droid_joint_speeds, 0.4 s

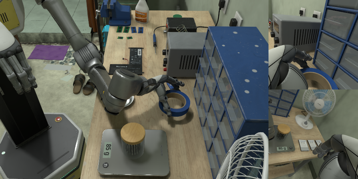R joints 101 52 -71 119 -106 89 -91, 515 -50 293, 0 0 -100, 100 0 0, 104, tips 9 -10 133, 25 112 135, 7 113 135, -11 113 131. L joints 37 9 -13 72 -41 -102 138, 738 364 69, 62 35 -71, 44 -90 -6, 104, tips 8 20 129, 26 -125 130, 6 -104 138, -19 -157 105. Torso joints 770. Camera 1076 -169 697, -53 50 -69, 69 72 0

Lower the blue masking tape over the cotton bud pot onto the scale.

[0.00, 0.00, 0.00, 0.00, 0.00, 0.00, 0.00, 0.00, 0.000, 0.000, 0.000, 0.000, 0.000, 0.000, 0.000, 0.000, 0.000, 0.000, 0.000, 0.000, 0.05, 0.02, -0.07, 0.57, 0.14, -0.03, -0.64, 0.01, 0.000, 0.000, 0.000, 0.000, 0.000, 0.000, 0.000, 0.000, 0.000, 0.000, 0.000, 0.000, -0.002]
